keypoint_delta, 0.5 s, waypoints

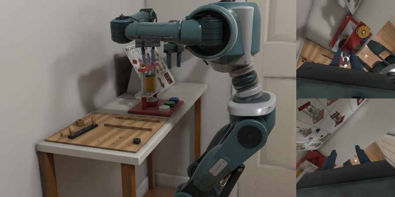R 130 303 1795, 0 100 0, 76 0 65, 59. L -5 241 1526, 1 100 0, 100 -1 0, 27. Base. Camera 455, -1 26 97, 100 3 0

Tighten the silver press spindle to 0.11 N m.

R500500500 L500500500513500499489500501 B500500500
